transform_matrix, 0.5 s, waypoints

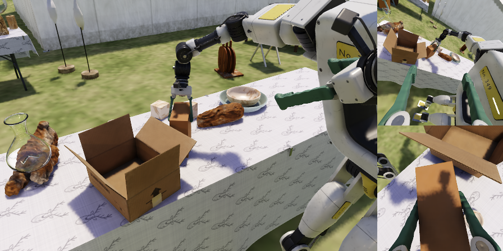R 412 -656 173, 20 46 -87, 92 -40 0, 90. L 360 71 638, -6 -89 -46, -92 -13 36, 124. Camera 750 484 856, -27 -81 -52, -95 32 -1
right matrix: 0.344 0.917 0.200 0.412 0.795 -0.398 0.458 -0.656 0.500 0.001 -0.866 0.173; gripper: 0.090
left matrix: 0.380 -0.923 -0.058 0.360 -0.447 -0.129 -0.885 0.071 0.809 0.363 -0.462 0.638; gripper: 0.124

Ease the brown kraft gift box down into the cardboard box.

right matrix: 0.349 0.897 0.271 0.403 0.795 -0.436 0.422 -0.658 0.497 0.068 -0.865 0.221; gripper: 0.082
left matrix: 0.380 -0.923 -0.058 0.359 -0.447 -0.128 -0.885 0.071 0.809 0.363 -0.462 0.638
